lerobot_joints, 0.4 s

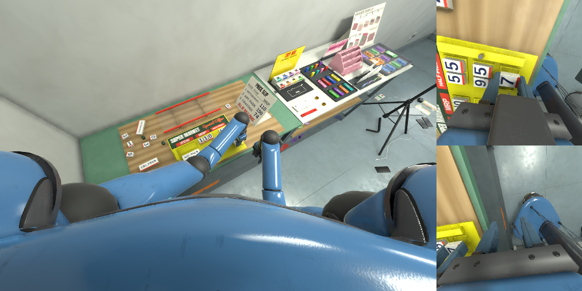R joints 0 -4 109 0 -106 -121, 410 -215 889, 0 0 -100, -86 -51 0, 47. L joints -36 31 59 0 -90 -24, 516 -97 876, 0 0 -100, -86 -51 0, 39. Torso joints 762. Base. Camera 93 1 1667, 44 1 -90, 3 -100 0
{"right_j1.pos": -0.1, "right_j2.pos": -3.7, "right_j3.pos": 109.4, "right_j4.pos": 0.0, "right_j5.pos": -105.5, "right_j6.pos": -120.6, "right_grip.pos": 50, "left_j1.pos": -35.6, "left_j2.pos": 31.2, "left_j3.pos": 59.1, "left_j4.pos": -0.1, "left_j5.pos": -90.4, "left_j6.pos": -23.6, "left_grip.pos": 41, "t1.pos": 762.0, "forward.pos": 0.0, "left.pos": 0.0, "turn_left.pos": 0.0}

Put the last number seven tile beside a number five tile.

{"right_j1.pos": -0.1, "right_j2.pos": -3.7, "right_j3.pos": 109.4, "right_j4.pos": 0.0, "right_j5.pos": -105.5, "right_j6.pos": -120.7, "right_grip.pos": 50, "left_j1.pos": -35.8, "left_j2.pos": 31.3, "left_j3.pos": 58.2, "left_j4.pos": -0.1, "left_j5.pos": -89.7, "left_j6.pos": -23.8, "left_grip.pos": 32, "t1.pos": 762.0, "forward.pos": -0.1, "left.pos": 0.1, "turn_left.pos": 0.0}
